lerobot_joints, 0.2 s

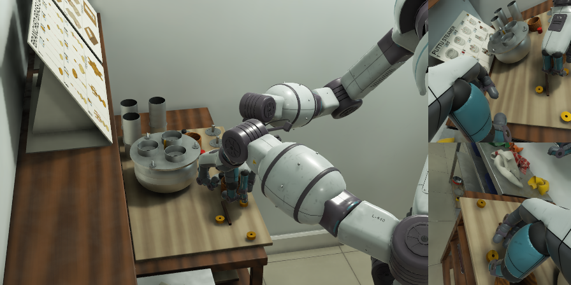R joints 40 25 -46 112 47 -74 -14, 537 57 62, -1 0 -100, 37 93 0, 33, tips 22 31 153, 34 84 155, 9 84 155. L joints 42 63 -31 118 70 -64 -2, 594 279 206, 0 0 -100, -74 67 0, 18, tips 24 -32 133, 25 -85 135, 9 -55 93. Torso joints 539. Base. Camera 452 1608 1174, 10 -85 -52, -99 -12 1
{"right_j1.pos": 39.6, "right_j2.pos": 24.8, "right_j3.pos": -46.0, "right_j4.pos": 111.6, "right_j5.pos": 47.2, "right_j6.pos": -73.6, "right_j7.pos": -14.0, "right_grip.pos": 27, "right_thumb_x.pos": 22.0, "right_thumb_y.pos": 31.1, "right_thumb_z.pos": 153.1, "right_index_x.pos": 33.6, "right_index_y.pos": 83.8, "right_index_z.pos": 154.5, "right_middle_x.pos": 8.7, "right_middle_y.pos": 84.4, "right_middle_z.pos": 154.6, "left_j1.pos": 41.5, "left_j2.pos": 62.7, "left_j3.pos": -31.5, "left_j4.pos": 118.4, "left_j5.pos": 69.7, "left_j6.pos": -63.7, "left_j7.pos": -2.0, "left_grip.pos": 15, "left_thumb_x.pos": 24.3, "left_thumb_y.pos": -31.6, "left_thumb_z.pos": 133.4, "left_index_x.pos": 25.3, "left_index_y.pos": -84.9, "left_index_z.pos": 135.0, "left_middle_x.pos": 8.7, "left_middle_y.pos": -54.6, "left_middle_z.pos": 93.1, "t1.pos": 539.5, "forward.pos": 0.0, "left.pos": 0.0, "turn_left.pos": 0.0}

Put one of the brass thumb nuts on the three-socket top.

{"right_j1.pos": 39.4, "right_j2.pos": 24.9, "right_j3.pos": -46.1, "right_j4.pos": 111.3, "right_j5.pos": 47.1, "right_j6.pos": -73.4, "right_j7.pos": -14.2, "right_grip.pos": 28, "right_thumb_x.pos": 21.7, "right_thumb_y.pos": 30.9, "right_thumb_z.pos": 153.1, "right_index_x.pos": 33.7, "right_index_y.pos": 83.8, "right_index_z.pos": 154.5, "right_middle_x.pos": 8.6, "right_middle_y.pos": 84.6, "right_middle_z.pos": 154.6, "left_j1.pos": 41.6, "left_j2.pos": 62.7, "left_j3.pos": -31.5, "left_j4.pos": 118.4, "left_j5.pos": 69.6, "left_j6.pos": -63.7, "left_j7.pos": -1.9, "left_grip.pos": 15, "left_thumb_x.pos": 24.5, "left_thumb_y.pos": -32.2, "left_thumb_z.pos": 134.1, "left_index_x.pos": 25.0, "left_index_y.pos": -85.6, "left_index_z.pos": 135.1, "left_middle_x.pos": 8.7, "left_middle_y.pos": -54.6, "left_middle_z.pos": 93.2, "t1.pos": 539.5, "forward.pos": 0.0, "left.pos": 0.1, "turn_left.pos": 0.0}
